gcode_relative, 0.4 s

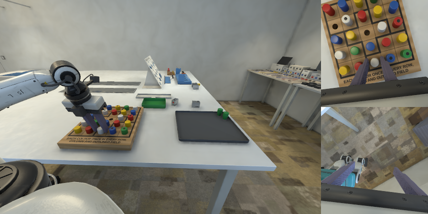R 328 -339 275, 0 0 -100, 0 -100 0, 128. L 246 540 53, 22 15 -96, 58 -81 1, 38. Base. Head 45 28. Camera 135 64 375, 63 62 -46, 70 -71 0

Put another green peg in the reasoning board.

T2 G91 G1 X0.8 Y0.6 Z10.8
